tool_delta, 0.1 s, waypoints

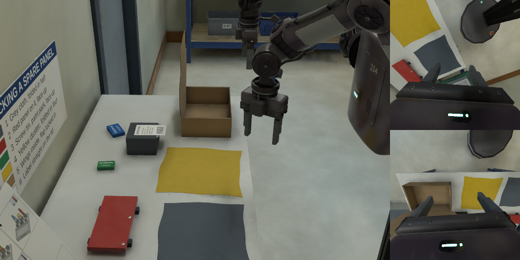R 181 575 1505, 0 100 0, 4 0 -100, 110. L 173 603 1028, 0 100 1, 83 0 -56, 70. Base. Camera 1714, 0 50 87, 100 0 0

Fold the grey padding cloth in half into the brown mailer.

R501500499500500500500 L473506522500500428462 B500500500
